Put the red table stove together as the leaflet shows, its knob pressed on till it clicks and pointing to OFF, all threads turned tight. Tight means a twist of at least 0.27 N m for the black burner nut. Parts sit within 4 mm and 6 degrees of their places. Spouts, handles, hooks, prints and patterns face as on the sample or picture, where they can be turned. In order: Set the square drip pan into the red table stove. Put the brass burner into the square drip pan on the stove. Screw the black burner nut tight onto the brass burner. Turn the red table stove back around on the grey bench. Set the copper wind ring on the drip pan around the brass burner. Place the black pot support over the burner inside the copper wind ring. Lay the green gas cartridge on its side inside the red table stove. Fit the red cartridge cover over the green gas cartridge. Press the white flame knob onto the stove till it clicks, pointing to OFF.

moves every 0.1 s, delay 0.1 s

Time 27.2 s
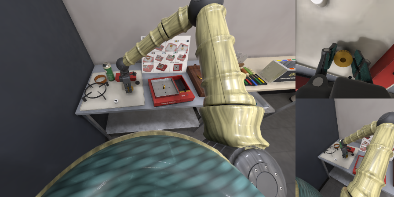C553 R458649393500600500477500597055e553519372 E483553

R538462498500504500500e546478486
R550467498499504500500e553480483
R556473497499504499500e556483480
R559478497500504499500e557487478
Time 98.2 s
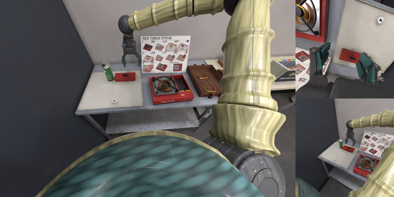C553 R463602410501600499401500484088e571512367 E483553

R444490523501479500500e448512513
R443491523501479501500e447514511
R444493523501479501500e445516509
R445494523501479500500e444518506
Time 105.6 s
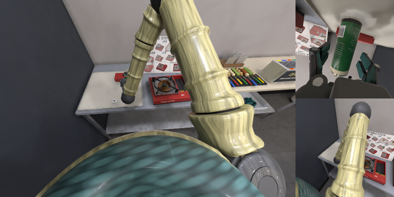C553 R459637398486523596401499486089e510512362 E483553

hold
hold
hold
R500500500501500500500
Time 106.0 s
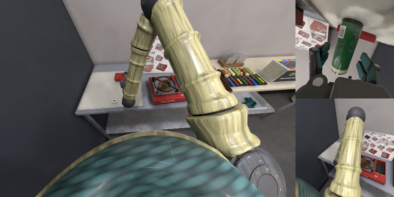C553 R459637398486518597401500486089e506515362 E483553

R499501501503500500500e489503498
R500503503506500500500e477506494
R500504506510499501500e468513492
R499505507512499502500e471520496
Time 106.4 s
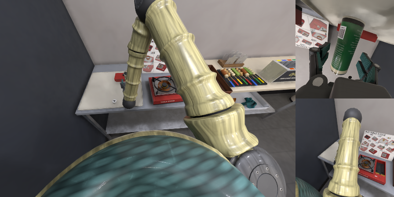C553 R459639400485509598401500485089e497518360 E483553

R499504508509500501500
R500502508505500500500
hold
hold
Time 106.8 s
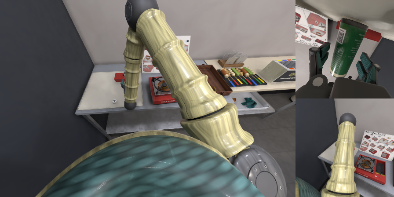C553 R459640402484500599401501484089e493523360 E483553

R499500500500500500466
hold
hold
hold
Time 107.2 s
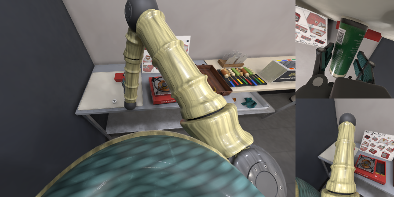C553 R459640402484500599401501484064e493523360 E483553

hold
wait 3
R500492500
R501485500
R505480499498500500500
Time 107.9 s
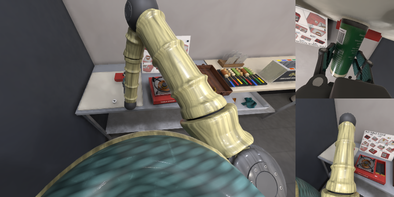C553 R459637403484500599401501484064e493520359 E483553

R509479499496500500500e519474495
R516479501492500499500e530466495
R523481502486500498500e540456491
R530481502479500497500e555446486
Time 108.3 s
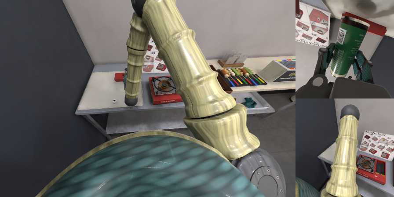C553 R464630403484510598401500484064e506504356 E483553

R535482501475500496500e568443480
R535484501475500497500e568449477
R531487501477501499500e561459477
R529489501477504503500e557468478
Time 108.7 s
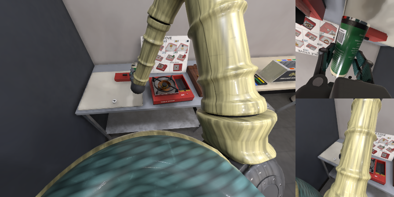C553 R479623404486545588401499485064e534483347 E483553

R529490500477509508500e554474478
R531490501476515514500e550479478
R531491501476520517500
R526493501479520515500
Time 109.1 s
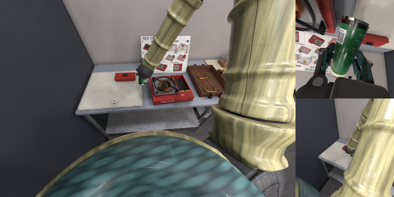C553 R492619404490572568402482505064e556473338 E483553

R520495500484518511500
R517495500486517508500
R517496500486517507500e477484480
R515495502489515506500e495493490
